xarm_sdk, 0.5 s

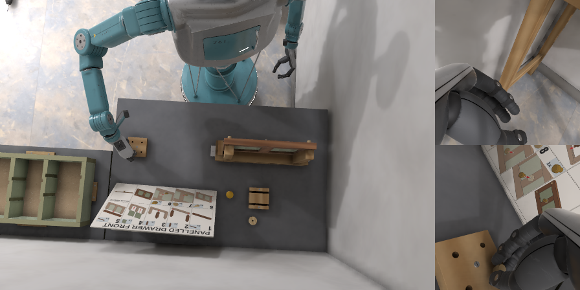R 384 -480 819, 0 0 -100, 98 22 0, 7, tips 15 34 125, 24 55 126, 6 57 126. L 156 247 621, 30 -75 -60, -74 -57 35, 20, tips 15 -29 124, 23 -64 125, 6 -64 125. Base. Camera 613 -177 2244, -12 3 -99, 24 97 0
right.set_servo_cartesian([384.0, -480.0, 818.7, 179.8, 0.1, 102.8])
right.set_gripper_position(64)
right.move_thumb(15.5, 33.6, 124.6)
right.move_index(24.4, 54.7, 126.0)
right.move_middle(6.2, 57.0, 125.5)
left.set_servo_cartesian([156.0, 246.9, 621.3, 149.9, -46.3, -29.6])
left.set_gripper_position(176)
left.move_thumb(14.8, -29.1, 124.1)
left.move_index(23.4, -63.8, 125.0)
left.move_middle(6.2, -64.3, 125.2)
base.move(0.0, 0.0, 0.0)

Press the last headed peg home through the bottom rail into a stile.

right.set_servo_cartesian([384.0, -480.1, 818.5, 179.8, 0.1, 102.8])
right.set_gripper_position(0)
right.move_thumb(16.2, 40.8, 122.1)
right.move_index(23.6, 52.2, 124.2)
right.move_middle(6.3, 54.1, 123.5)
left.set_servo_cartesian([156.1, 246.9, 621.3, 149.9, -46.3, -29.6])
left.set_gripper_position(179)
left.move_thumb(14.8, -29.0, 124.2)
base.move(0.0, -0.1, 0.0)
